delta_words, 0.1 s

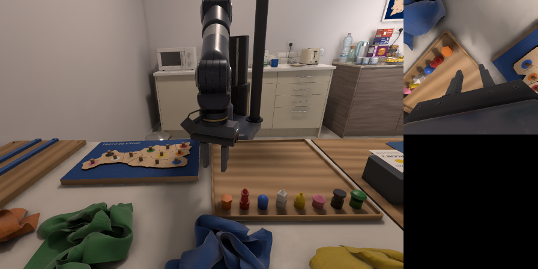R 22 284 447, 0 100 1, -90 -1 43, 40. Base. Camera 1170, -2 40 92, 100 4 0

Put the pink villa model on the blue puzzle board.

R right 49 near 17 cw 5
